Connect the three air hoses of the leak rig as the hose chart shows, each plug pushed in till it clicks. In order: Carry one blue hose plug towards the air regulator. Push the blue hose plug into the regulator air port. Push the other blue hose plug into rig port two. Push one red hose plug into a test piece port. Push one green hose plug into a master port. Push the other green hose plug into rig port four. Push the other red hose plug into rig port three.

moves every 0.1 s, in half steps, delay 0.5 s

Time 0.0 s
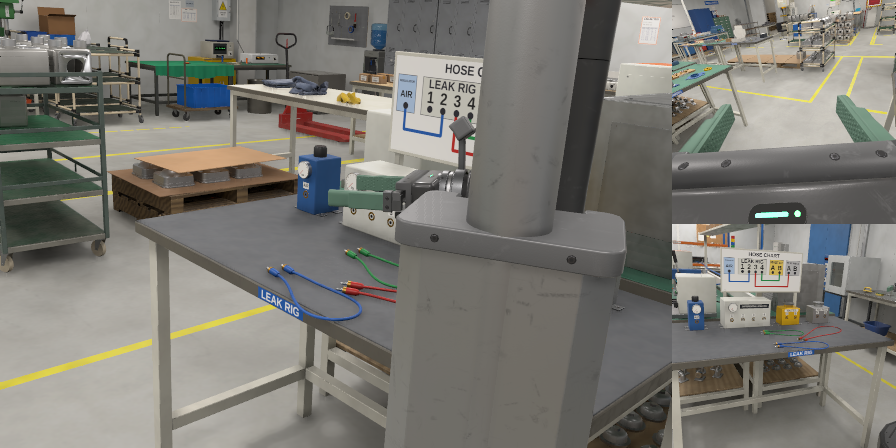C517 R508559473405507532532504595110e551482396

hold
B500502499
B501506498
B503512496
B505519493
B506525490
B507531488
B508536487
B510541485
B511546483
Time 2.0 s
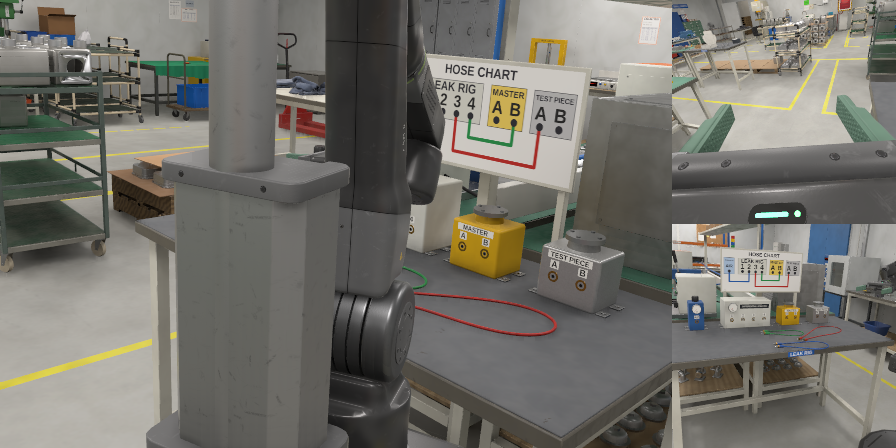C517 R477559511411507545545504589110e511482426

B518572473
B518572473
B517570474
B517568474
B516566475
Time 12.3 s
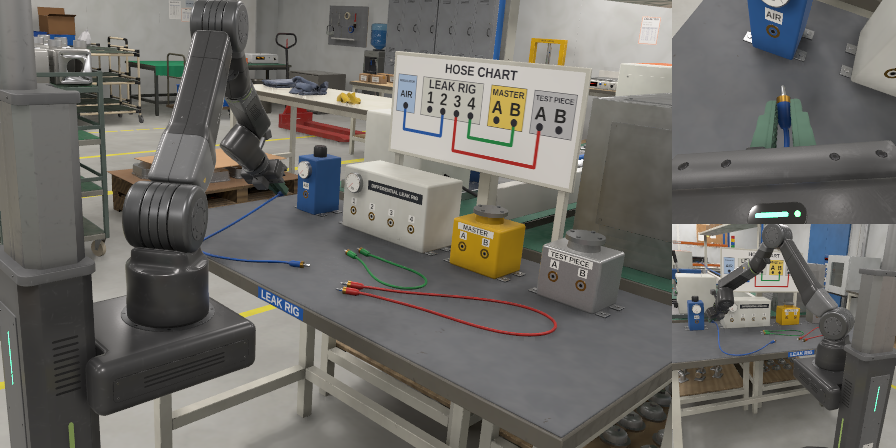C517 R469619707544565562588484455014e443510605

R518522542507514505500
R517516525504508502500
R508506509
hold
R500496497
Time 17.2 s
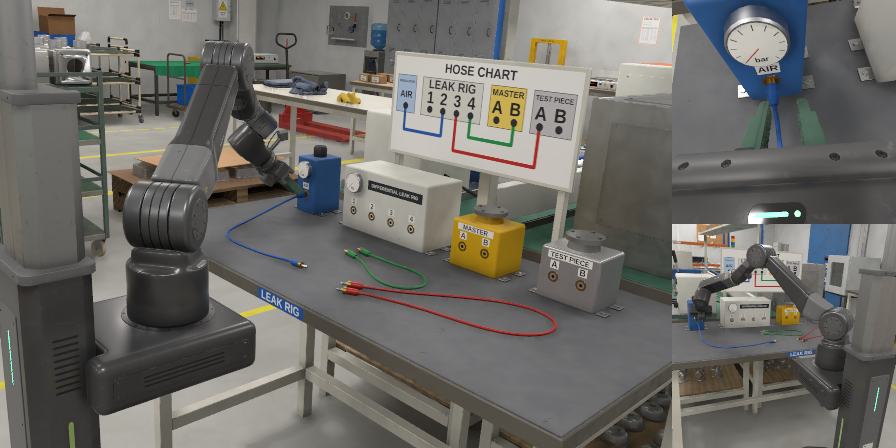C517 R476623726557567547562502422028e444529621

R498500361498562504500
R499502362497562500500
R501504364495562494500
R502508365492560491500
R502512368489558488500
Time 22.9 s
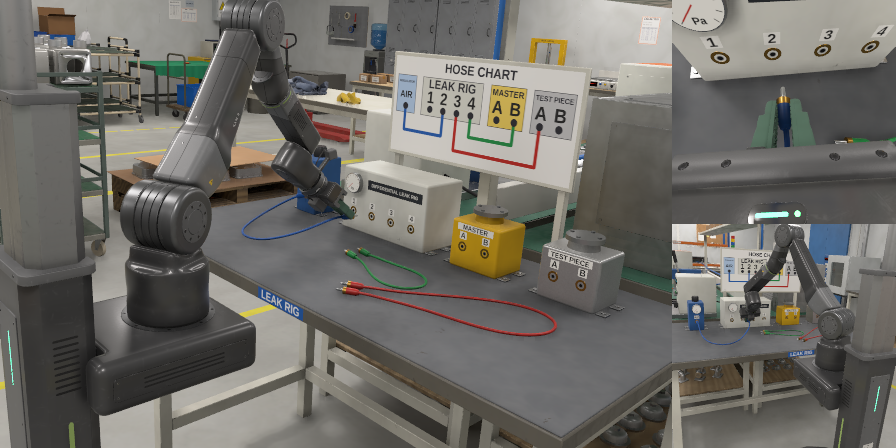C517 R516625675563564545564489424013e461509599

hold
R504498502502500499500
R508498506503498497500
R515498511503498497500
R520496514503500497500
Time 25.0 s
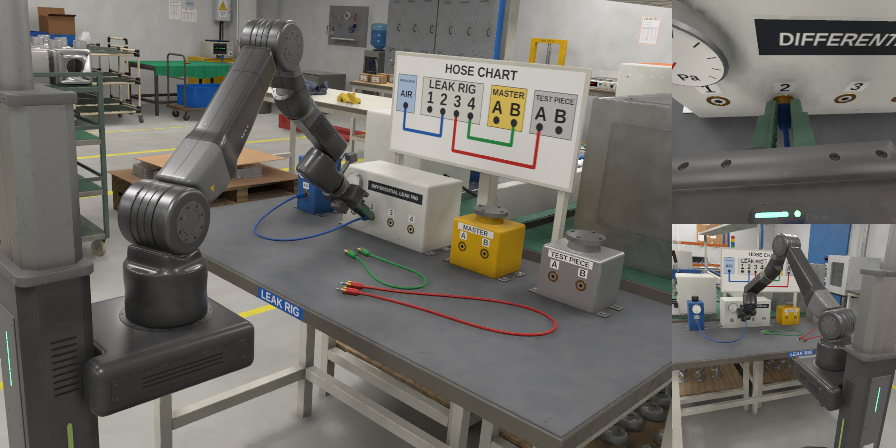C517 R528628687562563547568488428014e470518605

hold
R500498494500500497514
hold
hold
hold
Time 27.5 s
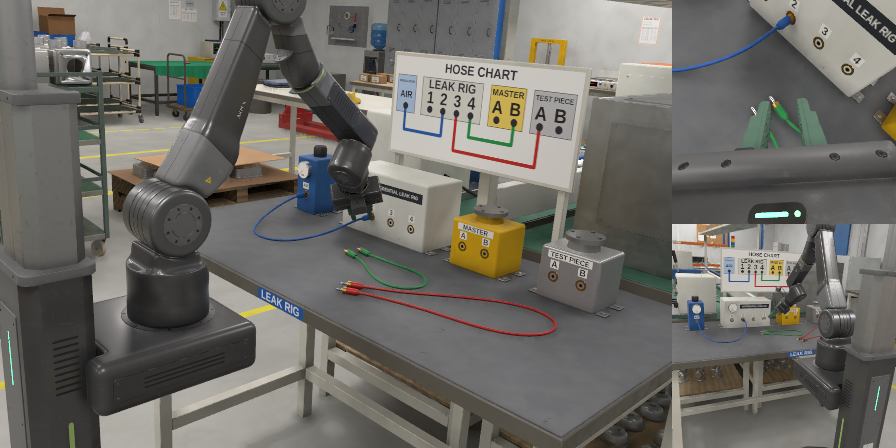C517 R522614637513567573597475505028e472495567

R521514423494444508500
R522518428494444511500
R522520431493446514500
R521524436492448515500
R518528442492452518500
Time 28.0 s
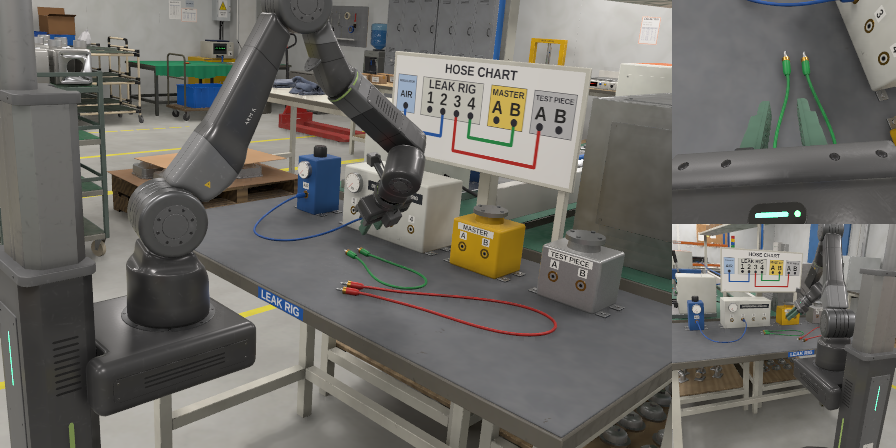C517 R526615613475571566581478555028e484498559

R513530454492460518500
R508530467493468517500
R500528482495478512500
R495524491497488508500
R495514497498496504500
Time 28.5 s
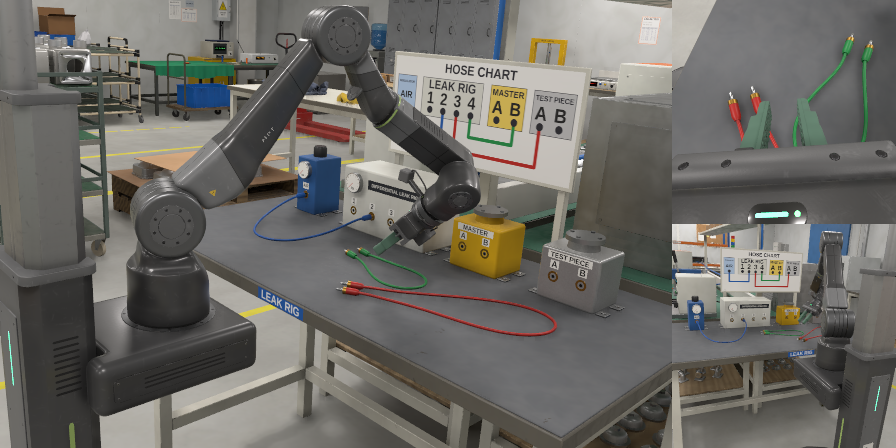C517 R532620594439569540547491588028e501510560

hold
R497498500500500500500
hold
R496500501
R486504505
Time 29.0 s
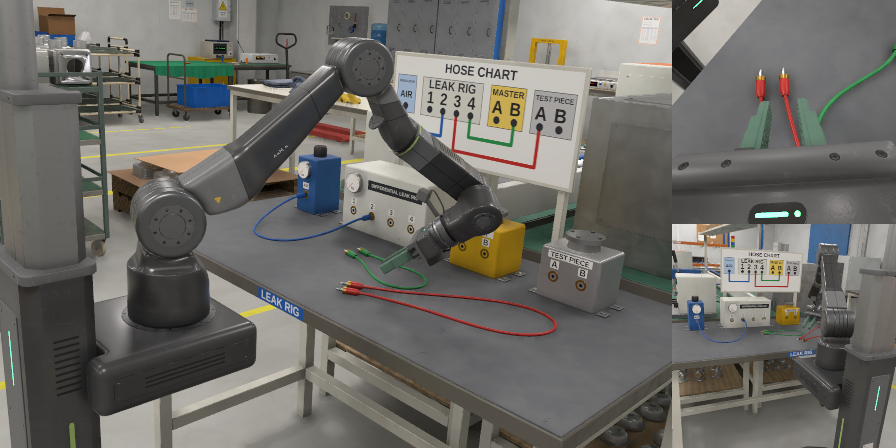C517 R533628587424562522527499596028e512524564

R473508508
R458514513
R451522517
R454528514
R462528512499500498500
R473528508
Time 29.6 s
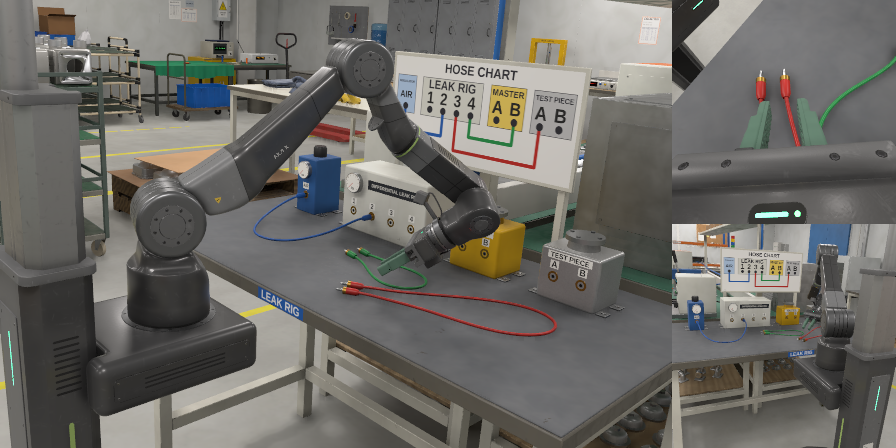C517 R531629588424561522527500596028e513524565

R478526506
R486522502
R489516502500500500500
hold
hold
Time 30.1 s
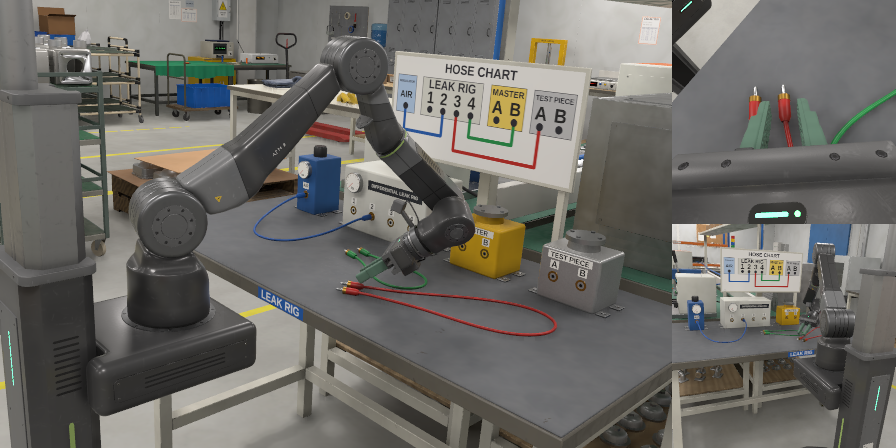C517 R520635591424562521527500596028e510523569

hold
hold
hold
R497500503
hold
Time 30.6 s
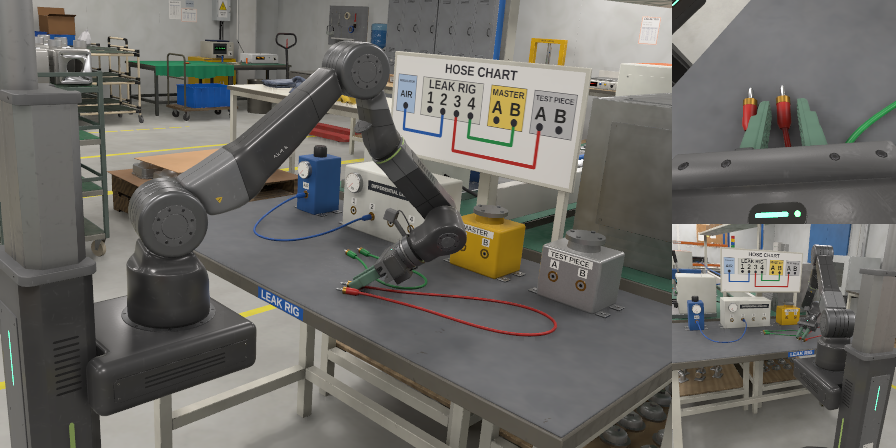C517 R518640592424562521527500596028e511525571

hold
hold
R499498498500500500473
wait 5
R500490500500500497500
R503476500502502496500
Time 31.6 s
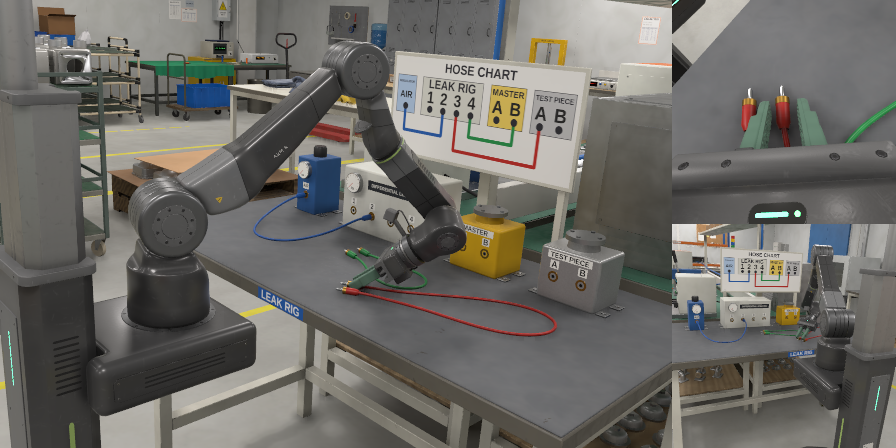C517 R517640592424562521527500596028e511525571

R511462498502512490500
R526452496500524484500
R543450494500534482500
R557456492497544481500
R567466489495552483500
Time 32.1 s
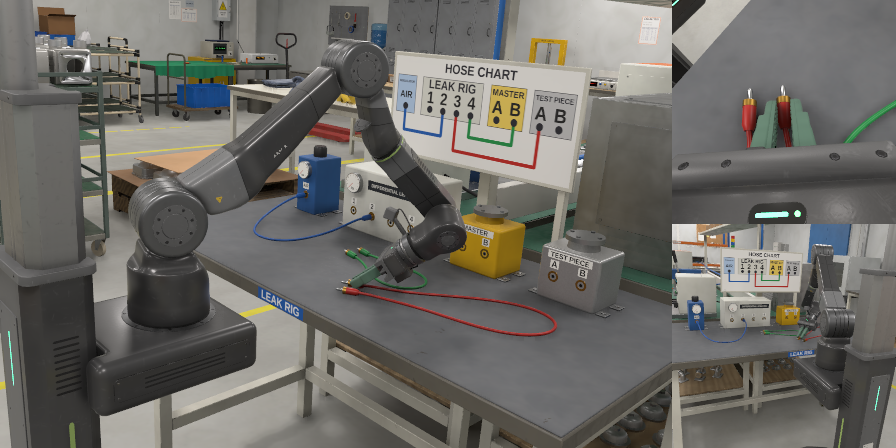C517 R518639592425563521527500596014e511525571

R569474488497556484500
R570480486498556489500
R573482486498556491500
R576486487498558491500
R575488485499558493500
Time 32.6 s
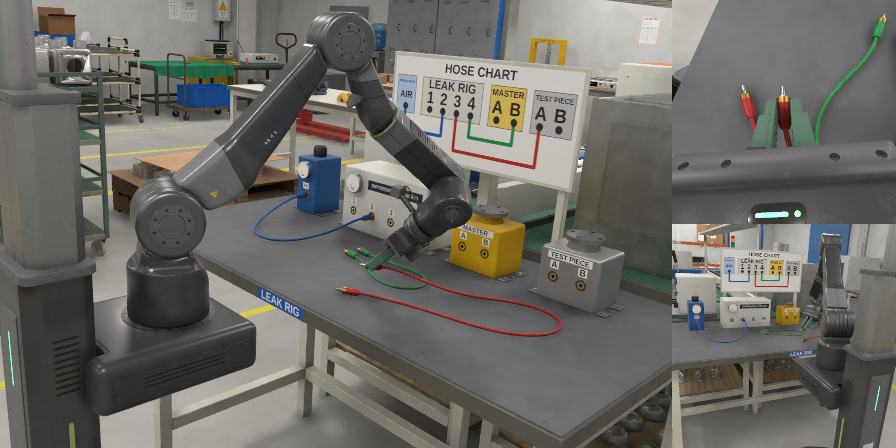C517 R529627591444572540553495584014e504513561

R576490484500558494500
R579492484502558496500
R579494484504558499500
R581494483506558500500
R582496481507556499500
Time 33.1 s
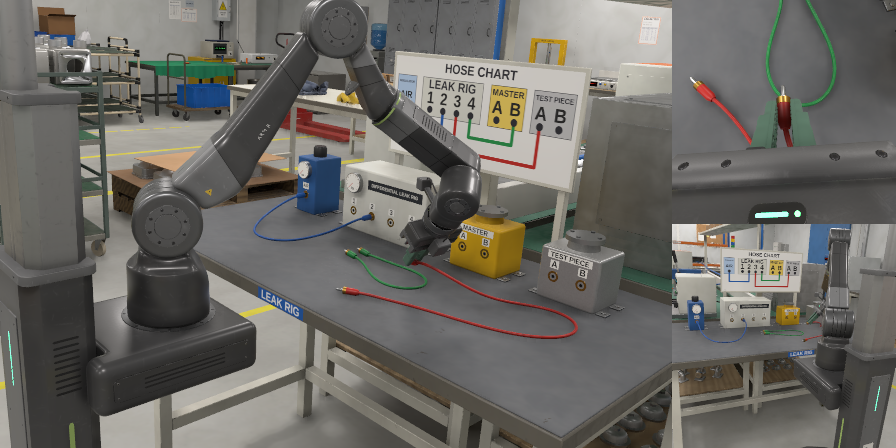C517 R549623587477577559588491546014e500507550

R583498483508556501500
R585500484511556501500
R589502486513558499500
R593506488514556501500
R596510491514552501500
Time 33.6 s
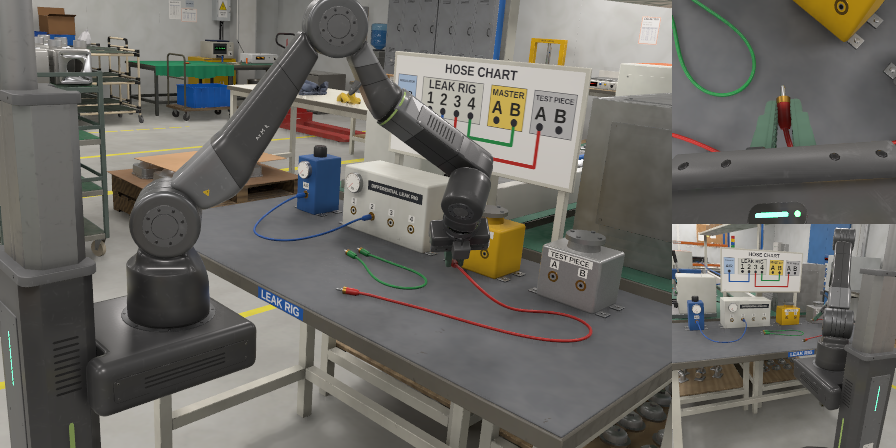C517 R571622583512576564599489494014e501506545

R588516497516546500500
R576520508514536498500
R559520512509522498500
R537516515
R518510511502502499500
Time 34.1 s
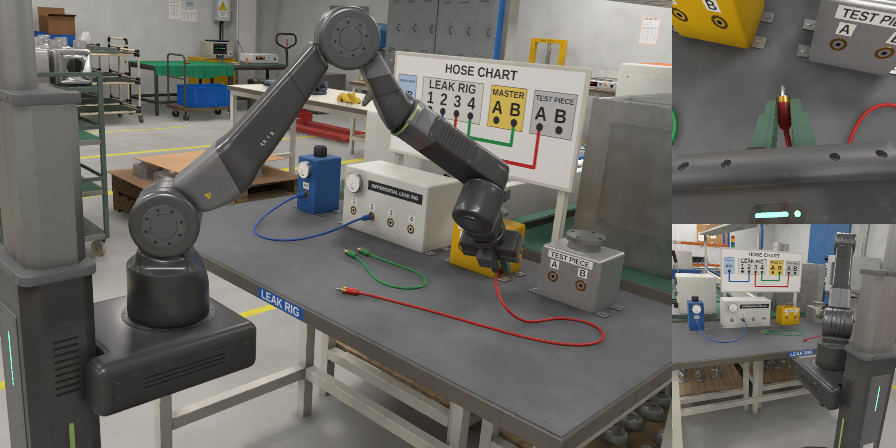C517 R596623579543569558583495445014e506511544

hold
R497500503
hold
hold
hold
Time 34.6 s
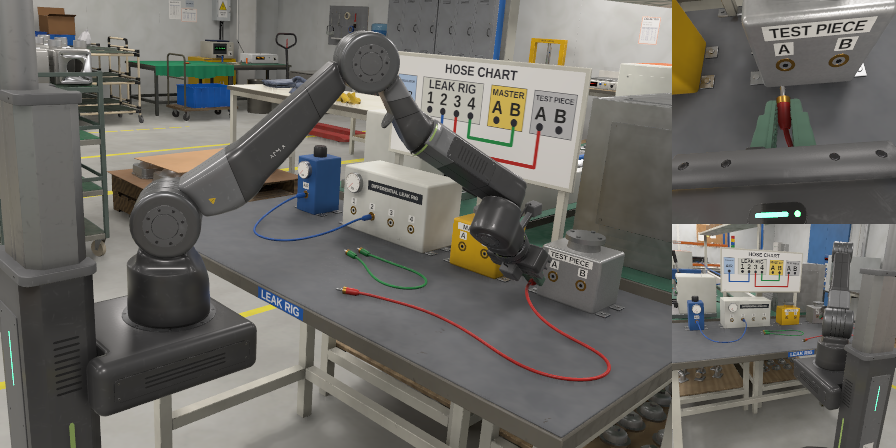C517 R612628581556564553568500427014e514520547

hold
R496496501
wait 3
R505498503
R514496507500502500500
R519498510
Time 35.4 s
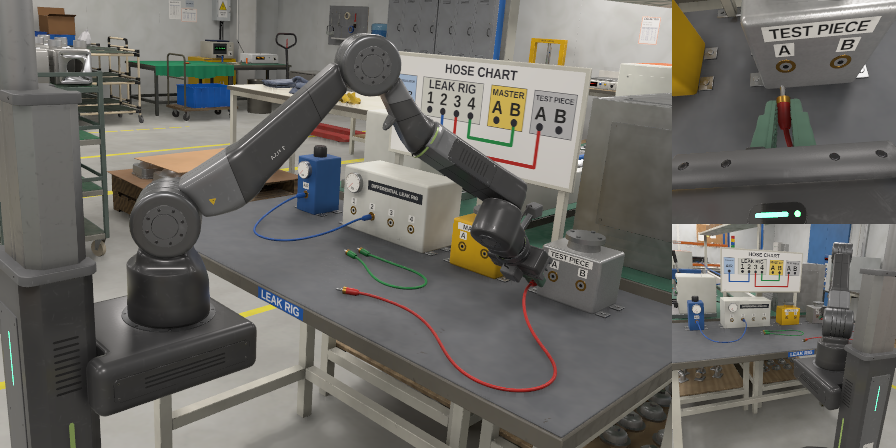C517 R612629581556564553568500427014e515521547

R522496513499502498500
R519498515
R519496518
R521498521
R525496526
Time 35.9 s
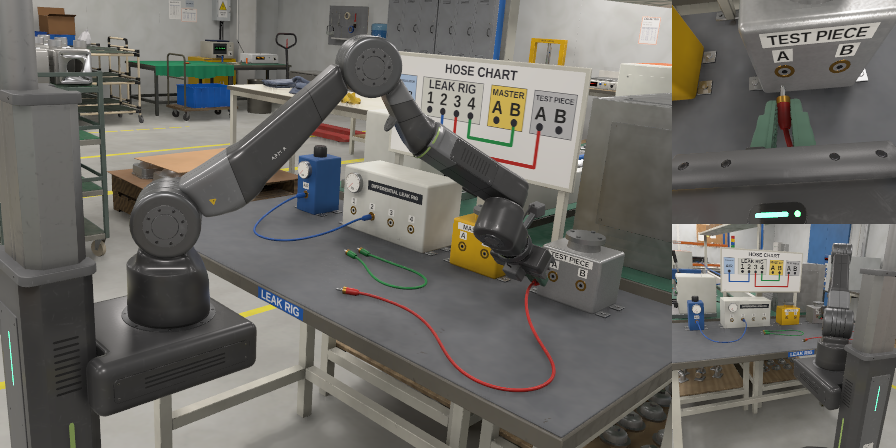C517 R615628582556564552568500427014e516522548

R527496527
R529498527
R525498523
hold
hold
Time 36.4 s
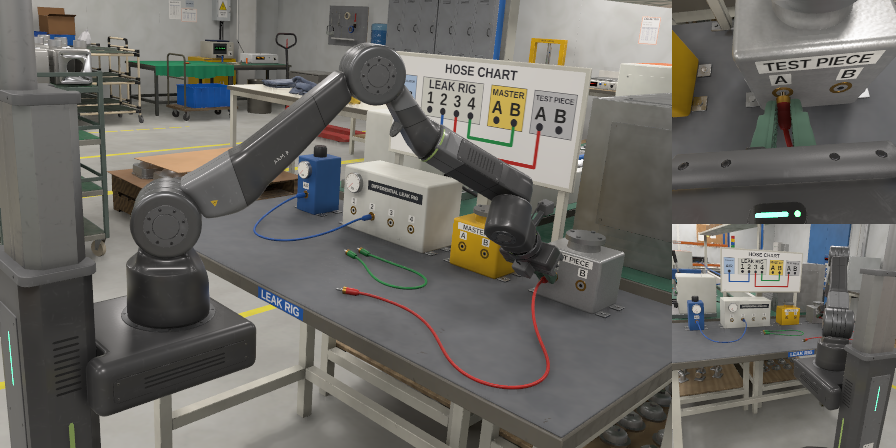C517 R620628587556565552568500426014e518526551

R523498520
R513498512
R504498505
R500498500
R496498498
hold
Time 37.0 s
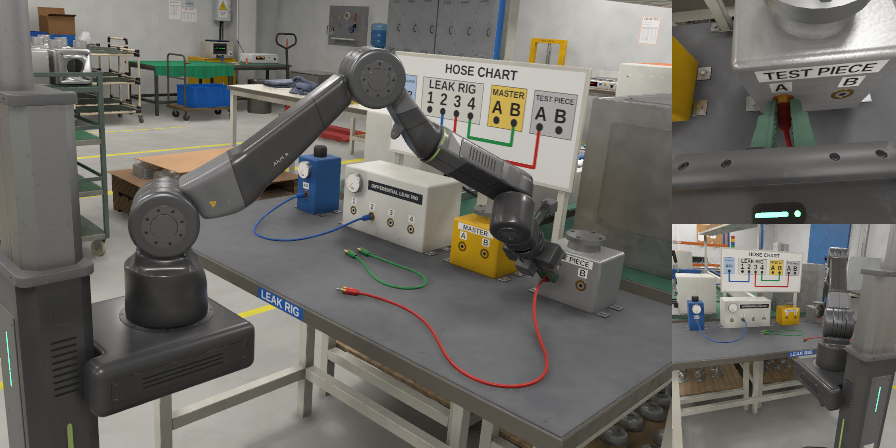C517 R621628587555566551568501426014e519527553

hold
R497496500502500499514
hold
hold
R496496498
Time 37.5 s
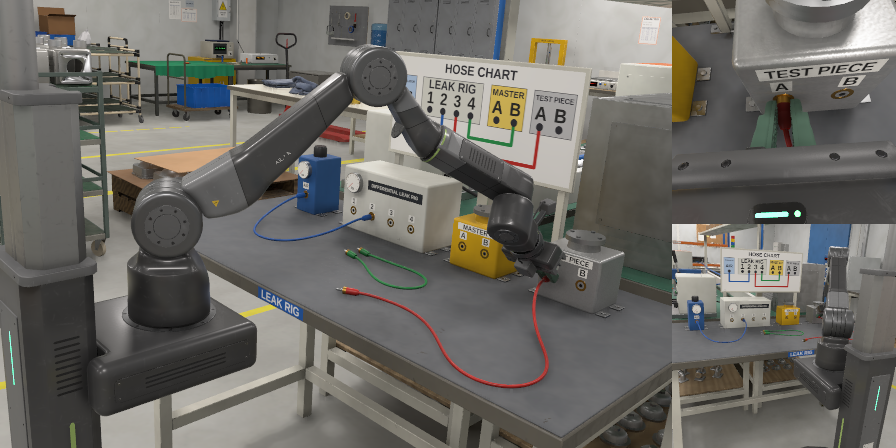C517 R621628587556565551568500426014e518526552

hold
hold
R497498500
R486488496500498500500
R472478492498496501500
R449468497497490503500
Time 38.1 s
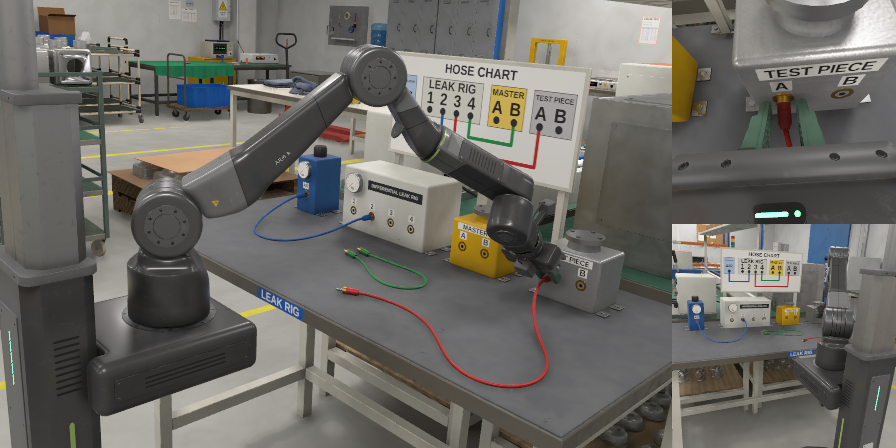C517 R621628587557564552568500426028e518526551

R429466509495482504500
R407468528495470504500
R394474545495458504500
R388480558495450504500
R387484565497448503500
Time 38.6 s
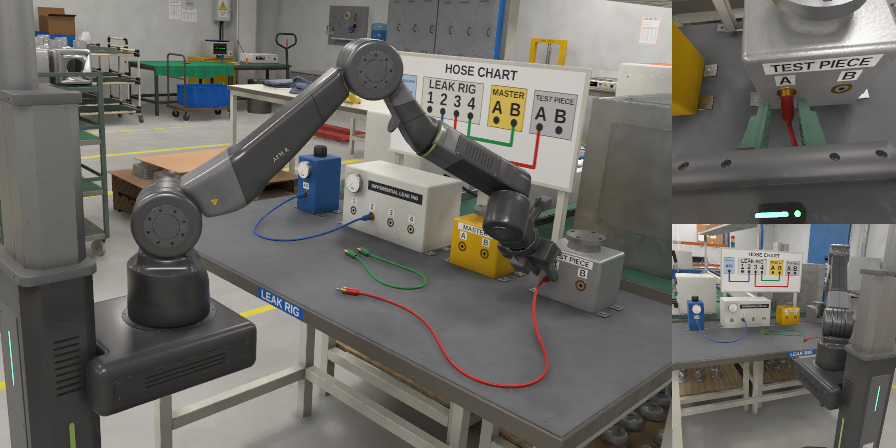C517 R617625586555565552569500428028e516523550

R385488569498446501500
R386490570500444500500
R386496573503442500500
R389498573506440500500
R390500572507440502500
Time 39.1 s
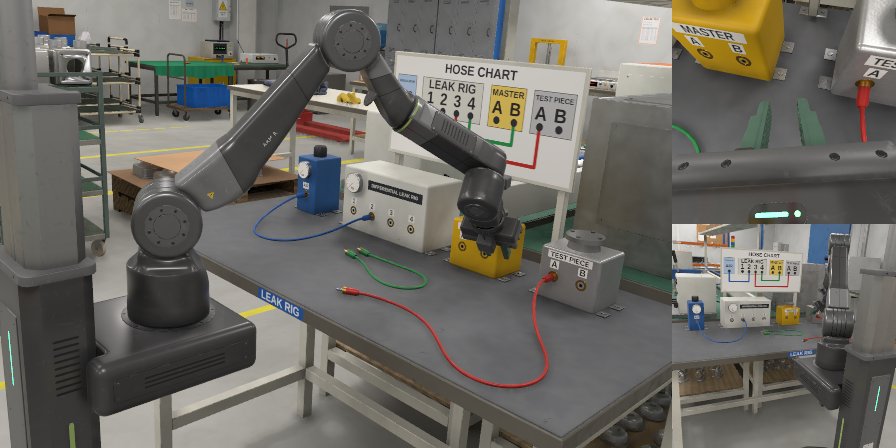C517 R591619596533569565589499455028e506512551

R390504572508442501500
R395510571511444501500
R401514566510446502500
R418520555508454503500
R436524545507466505500
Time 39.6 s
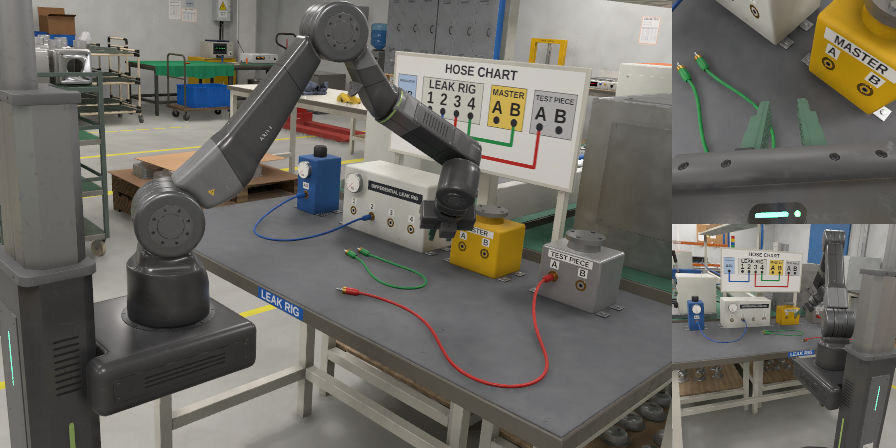C517 R562617615497567574600499505028e500509557

R458526528504480505500
R478522517503490503500
R491510508501496502500
R496502501
hold
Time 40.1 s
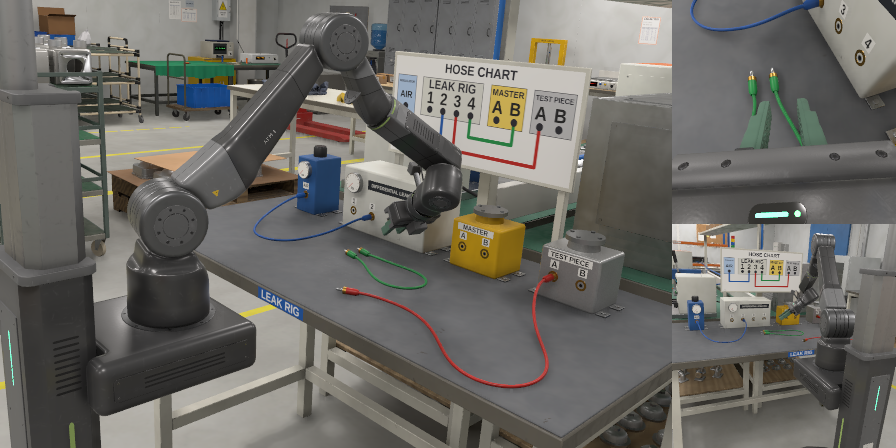C517 R537621632462561570587499549028e501513569

R499500498500500500500
R498500501
R492506512
R483512523
R476524534
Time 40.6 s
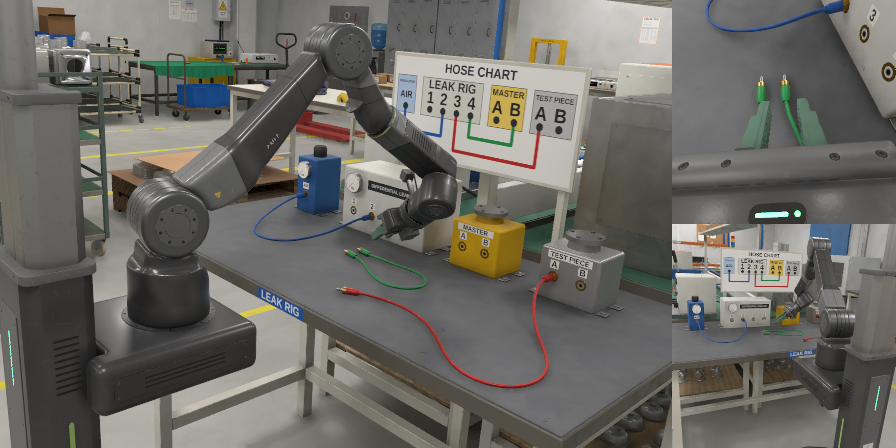C517 R533625635456559567583500555028e502518573

R473532539
R476536537500502500500
R479536531
R484532522
R488528516
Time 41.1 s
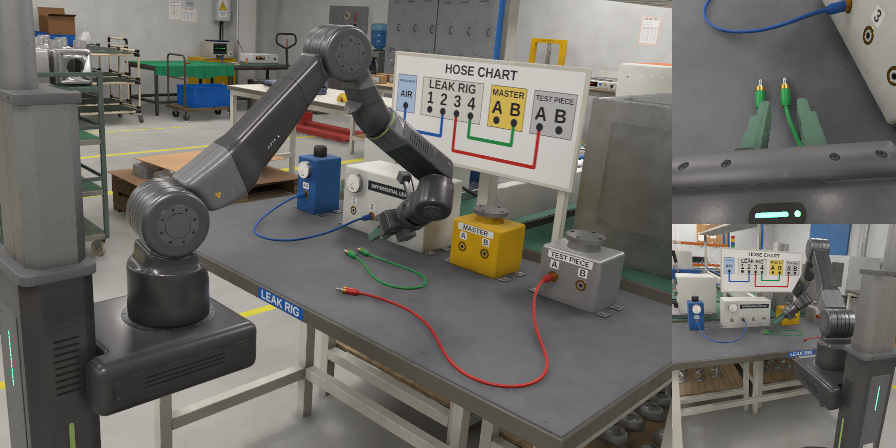C517 R531627639456559567583500555028e502519575

R491522511
R492516507
R496510501
hold
hold
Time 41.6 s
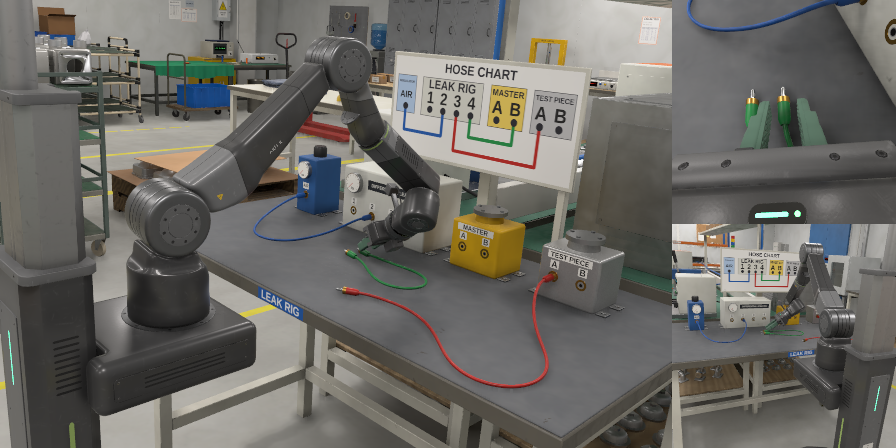C517 R526637647456559568584500555028e503524582

hold
hold
hold
R500498497
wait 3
R500498500500500500473
hold
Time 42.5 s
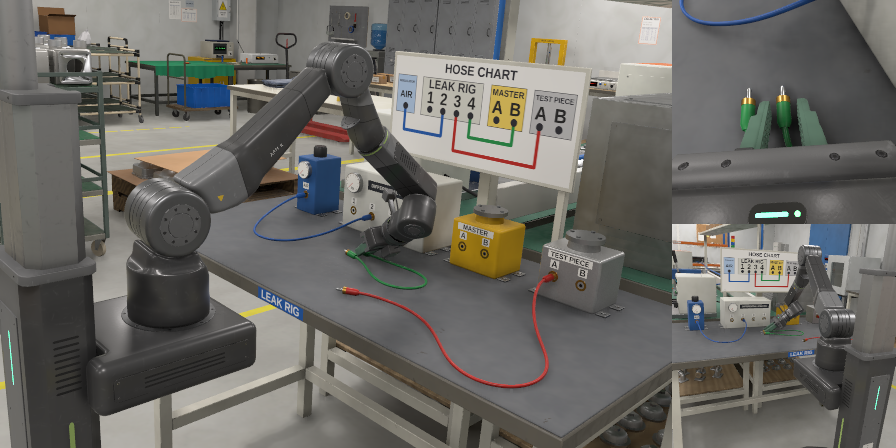C517 R525640649456559568584500554028e504527585

R499500498
hold
hold
hold
R499496498
R499484498502500499500
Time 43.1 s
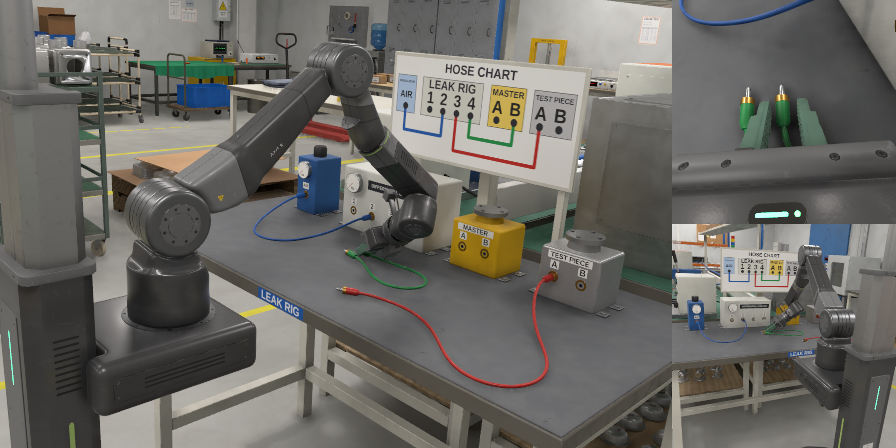C517 R525640649456559568584500554021e504527584

R503468497503504497500
R514450488502514496500
R526440478502524496500
R539440463502536499500
R553450454501546502500
R560462447500552503500
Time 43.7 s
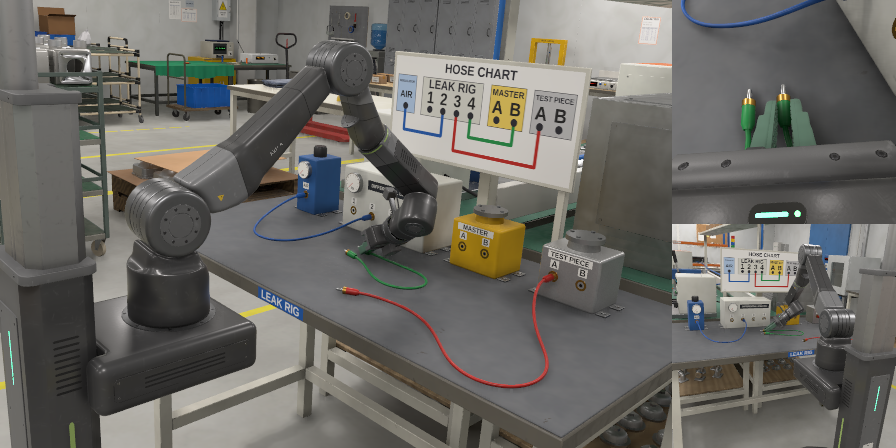C517 R525638648457559568584499554014e504526584

R563472445498554504500
R565482443498556507500
R565488443498556507500
R568492444500556506500
R569494442500554506500
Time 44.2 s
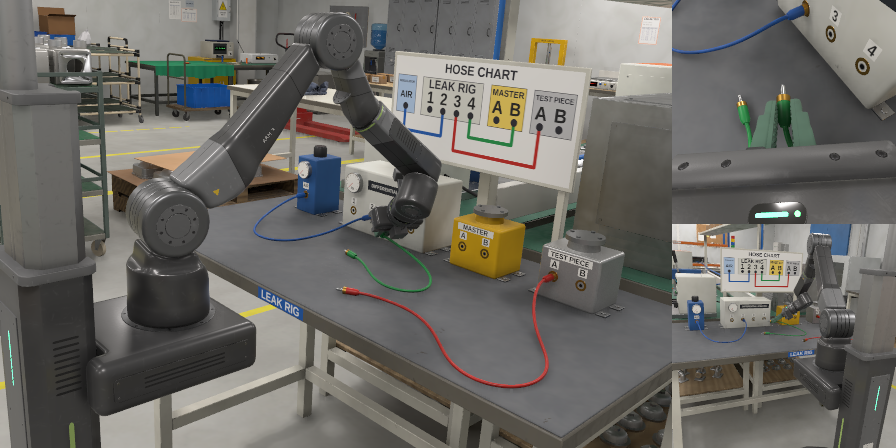C517 R536624640480558579597498526014e498513573

R572500442501554507500
R573504444501554507500
R577512448501554507500
R579516457502550506500
R573524474504538505500
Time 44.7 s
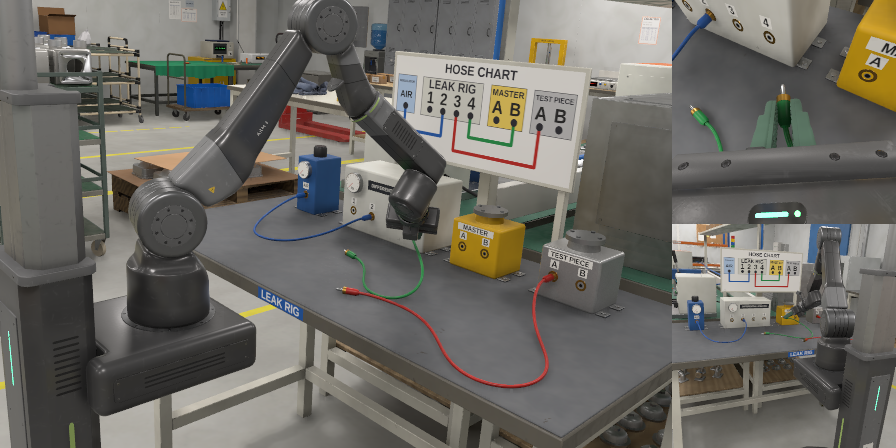C517 R554621625518559578597504475014e495506562

R562526491503526503500
R541522504501514502500
R524514509
R509506508
hold
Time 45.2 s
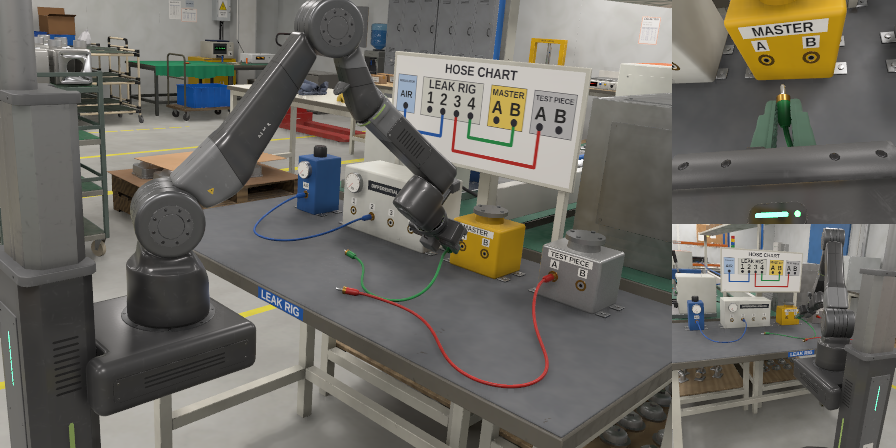C517 R575624611548560564574511434014e498507557

hold
hold
hold
hold
R496498501
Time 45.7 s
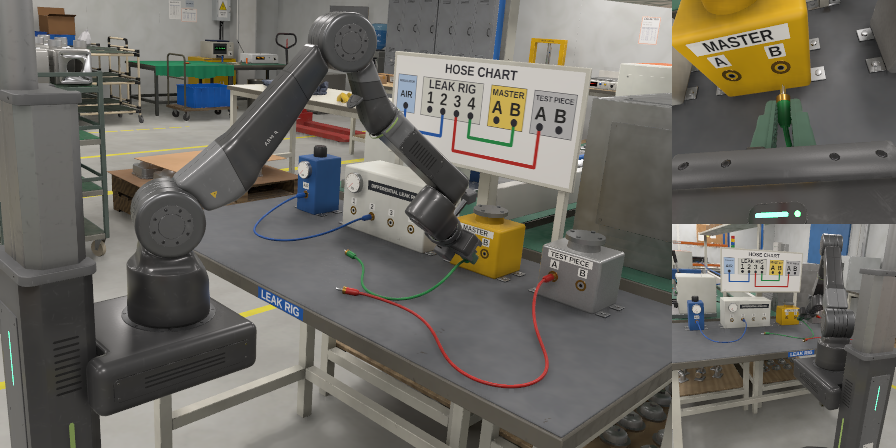C517 R583629612553560560568513428014e504513560

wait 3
R504498505
R511498509499502498500
R515498514
R516496515
R519496518
R517498520
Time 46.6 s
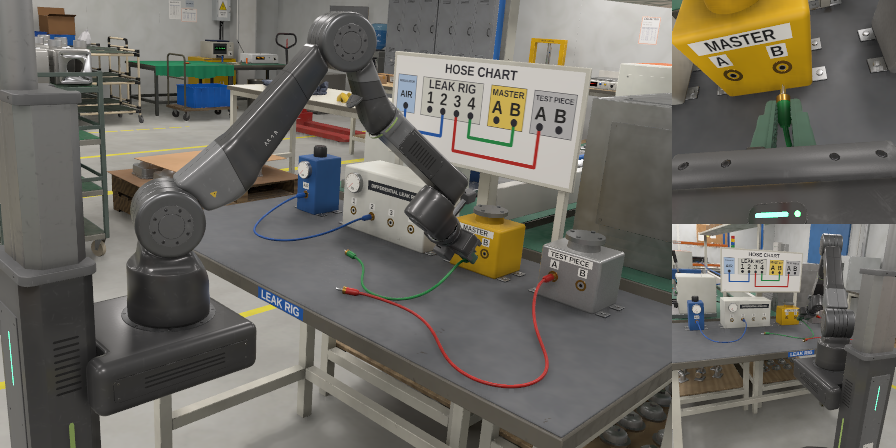C517 R583628612553560560568513428014e504513560

R521498521
R524498524
R528498526
R528496526
R525498523
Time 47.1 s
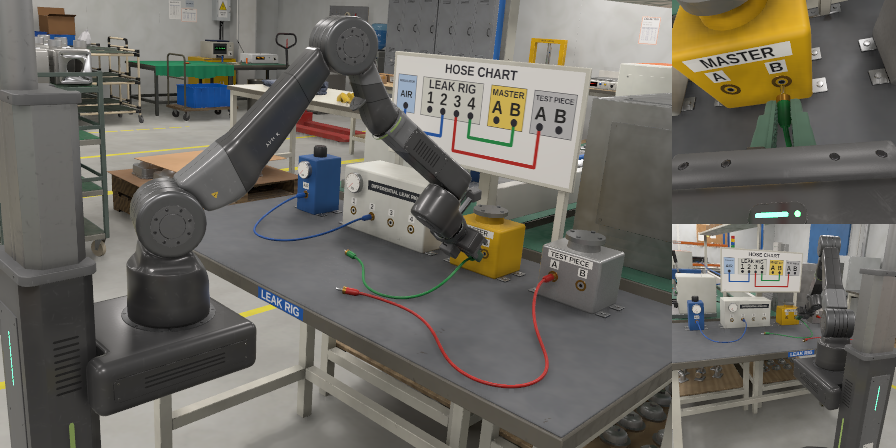C517 R587628616553560559567512427014e505515563

hold
R524498521
R523498520
R513498512
R504498505
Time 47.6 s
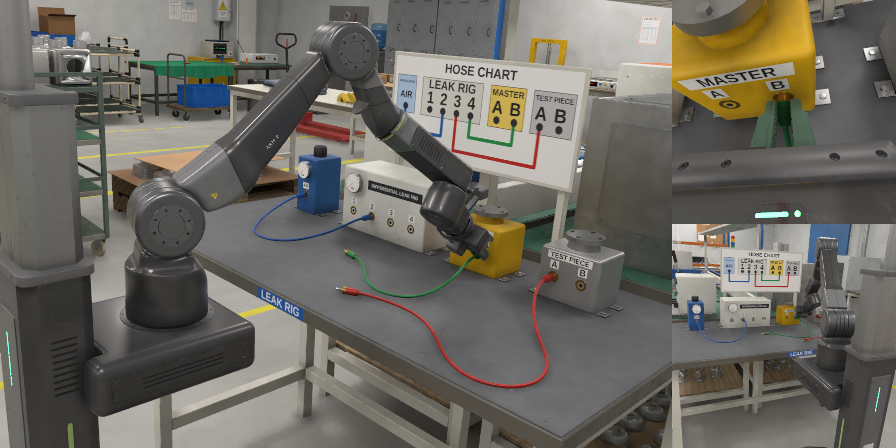C517 R591628619552562559568512427014e506517566

R500498500505502496500
R497498497
hold
hold
R496498498500500500514
hold
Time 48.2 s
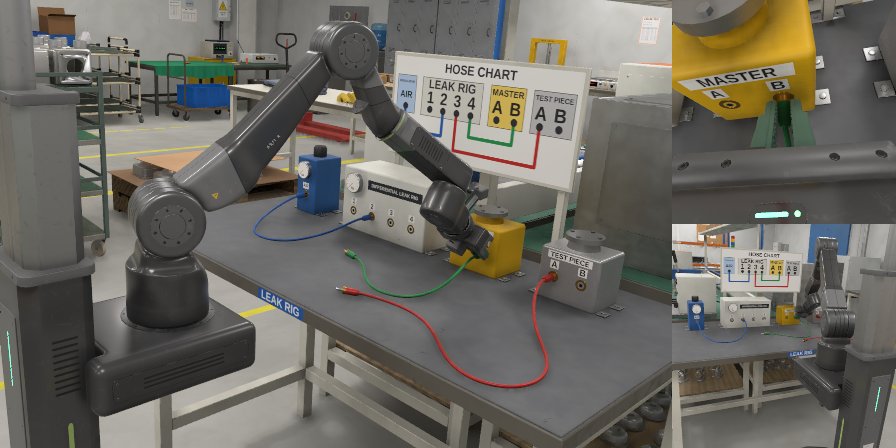C517 R591628619552562559568512427014e506517566

hold
hold
R496494498
R488486492
R473476487499496498500
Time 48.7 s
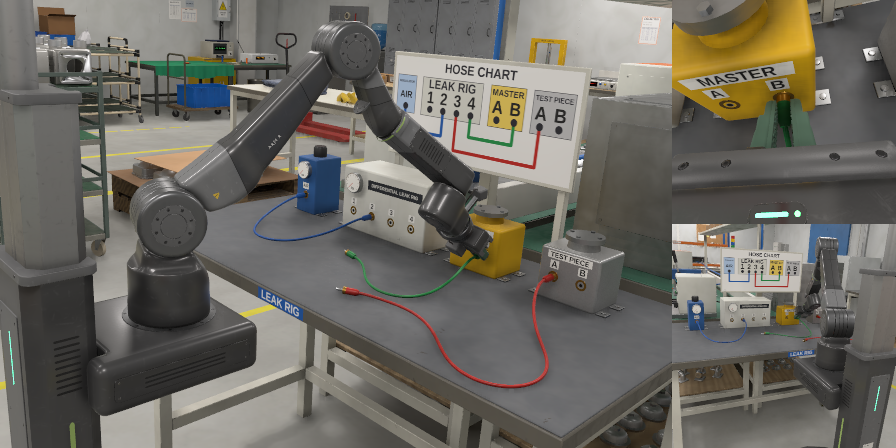C517 R591628619553561559567512427014e506517565

R449468484496484498500
R429464488495472497500
R412466497493458495500
R402472506493448495500
R401480515495442494500
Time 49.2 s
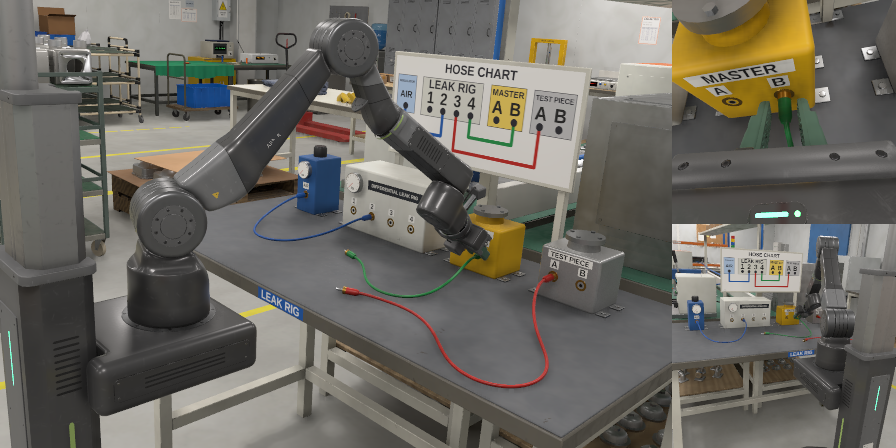C517 R589627618553561559568512427028e505515564

R405486519496440493500
R406490521496438493500
R408494522498438494500
R411500522500438494500
R415504524502440496500
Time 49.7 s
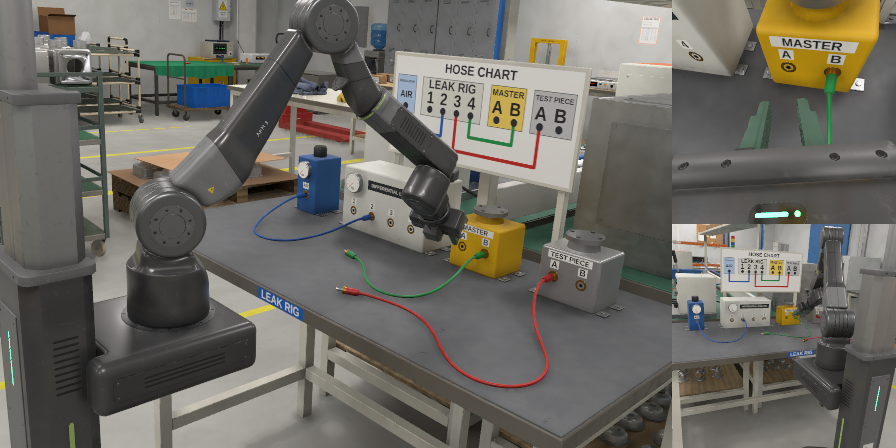C517 R568618617533562571589506454028e496506559

R418508524504440499500
R420512524504442499500
R429520522504450502500
R441526520503460503500
R461528516501474504500
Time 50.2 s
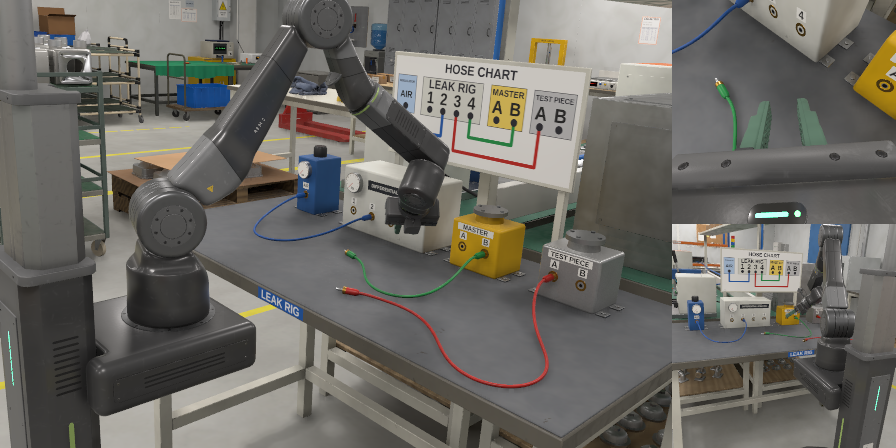C517 R544617622495563578600499508028e493504560

R478524511501486504500
R490514506
hold
hold
hold
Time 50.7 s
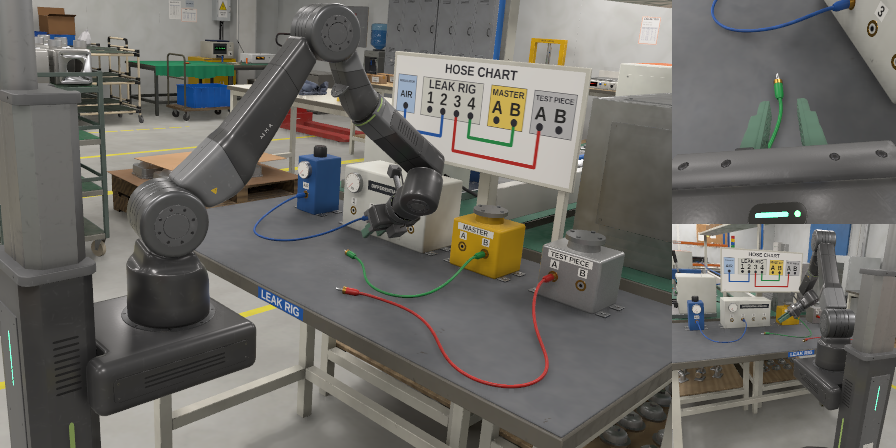C517 R526622629461560569587498550028e497510568

R492506509
R484514522
R476526534
R473532539499502498500
R475536538497504500500
R479536531
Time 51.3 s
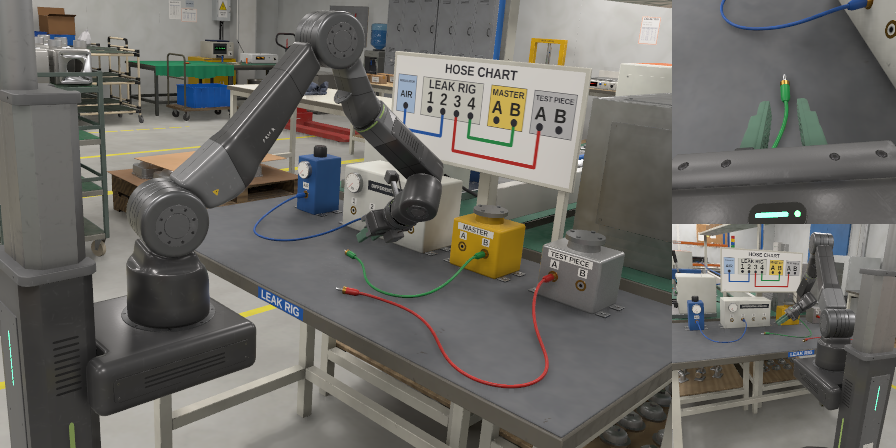C517 R524625630457559568585500553028e499513571

R486534523
R489528515
R491522511
R492516507
hold
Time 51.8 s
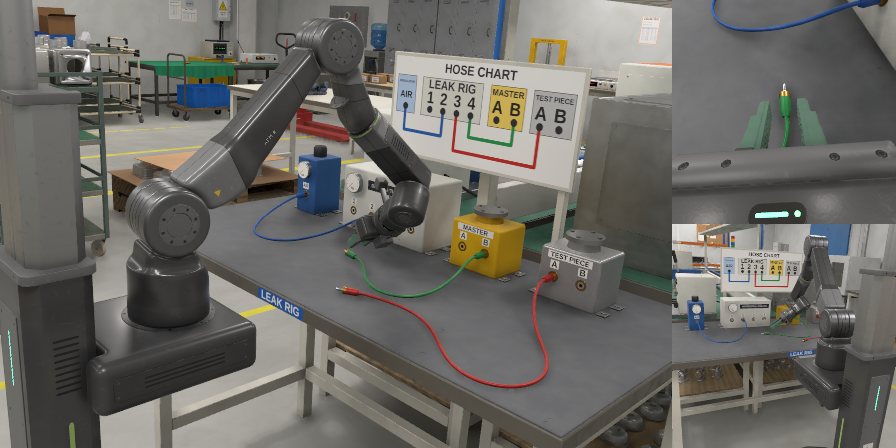C517 R519632639458560568585500552028e499516577

R498502501
hold
R499498498
hold
hold
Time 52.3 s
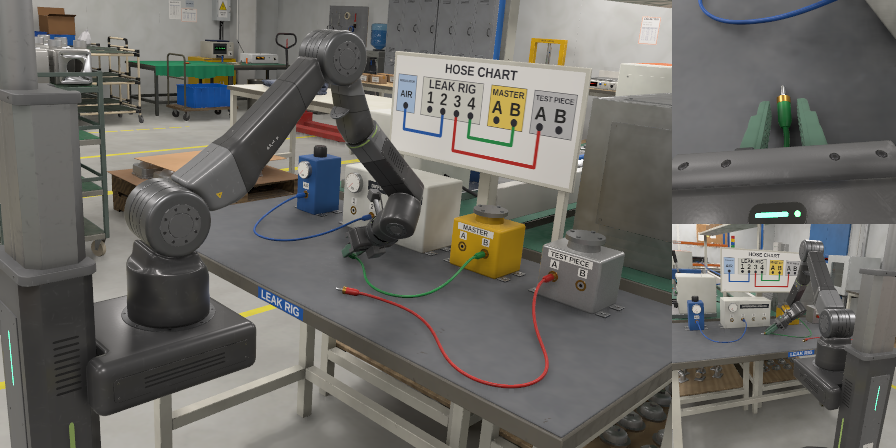C517 R516640643458560568586501552028e500521582

hold
R500498497
hold
hold
hold
R499500498500500500473
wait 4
